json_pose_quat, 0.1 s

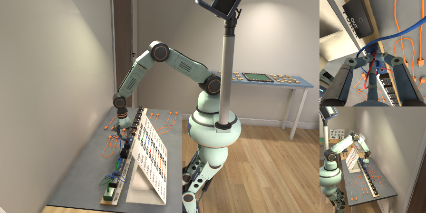R 466 159 72, -15 -3 -99, 62 -78 -7, 5, tips 0 -8 146, 13 8 147, -8 4 146. Base. Camera 201 1372 843, 6 -91 -41, -100 -8 4
{"arm": {"position": [0.466, 0.159, 0.072], "rotation": [0.012, -0.940, -0.333, 0.078], "gripper": 0.005, "thumb": [0.000, -0.008, 0.146], "index": [0.013, 0.008, 0.147], "middle": [-0.008, 0.004, 0.146]}, "base": [0.000, 0.000, 0.000]}

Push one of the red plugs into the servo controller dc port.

{"arm": {"position": [0.467, 0.159, 0.076], "rotation": [0.005, -0.941, -0.335, 0.046], "gripper": 0.011, "thumb": [0.000, -0.014, 0.147], "index": [0.012, 0.007, 0.147], "middle": [-0.012, 0.007, 0.147]}}
